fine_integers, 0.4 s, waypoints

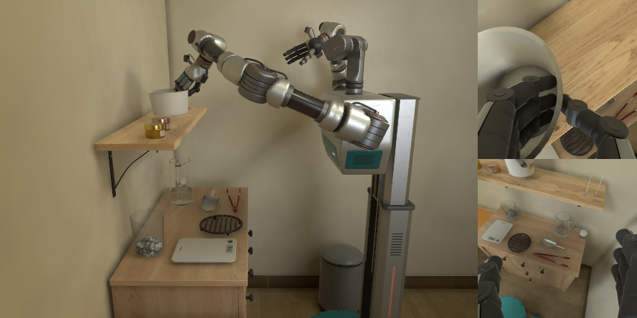R 227 -381 667, 82 22 -54, 34 -93 13, 126, tips 0 -75 145, 23 74 147, 0 74 147, -23 74 147. L 699 -72 539, 56 -26 -79, -62 -76 -19, 0, tips 0 7 142, 23 -10 145, 0 -7 144, -23 -8 145. Base. Camera 440 1442 677, 3 -97 -26, -100 -3 -1
22654,-38090,66723,-26486,-5691,-14875,12610,0,-7530,14509,2303,7362,14675,0,7362,14674,-2303,7362,14675,69926,-7230,53921,27349,-10686,10092,0,0,749,14174,2303,-968,14516,0,-705,14450,-2303,-812,14526,0,0,0

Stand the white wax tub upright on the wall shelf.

22599,-38075,66752,-26468,-5692,-14888,12610,0,-7528,14510,2303,7361,14675,0,7361,14675,-2303,7361,14675,71688,-7716,51018,27348,-10714,10269,0,0,-1199,13037,2303,528,13828,0,550,13849,-2303,332,14026,2,54,1
